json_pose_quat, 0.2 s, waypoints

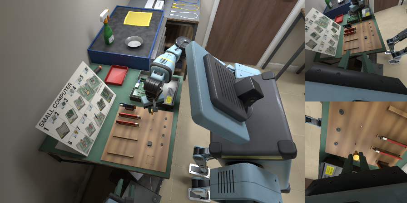R 469 -109 91, 1 1 -100, 84 54 1, 19. L 476 319 247, 15 -80 -58, -87 17 -46, 36. Base. Camera 366 412 911, 11 -57 -81, -98 -20 0
{"right": {"position": [0.469, -0.109, 0.091], "rotation": [0.002, 0.481, 0.877, 0.006], "gripper": 0.019}, "left": {"position": [0.476, 0.319, 0.247], "rotation": [0.173, 0.486, -0.745, 0.422], "gripper": 0.036}, "base": [0.000, 0.000, 0.000]}

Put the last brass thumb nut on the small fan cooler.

{"right": {"position": [0.489, -0.152, 0.101], "rotation": [0.004, 0.386, 0.922, 0.003], "gripper": 0.000}}
